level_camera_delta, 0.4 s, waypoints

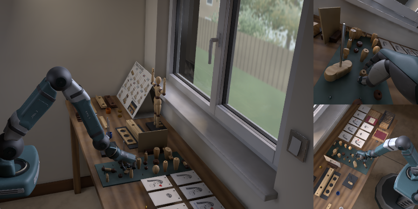R -103 980 1517, 2 94 34, 100 -2 -1, 14, tips 15 26 124, 15 67 126, 6 43 74. Base. Camera 1004, 1 39 92, 100 -4 0

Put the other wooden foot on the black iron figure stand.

R500499500500500500490t500506500i501492500m500500500
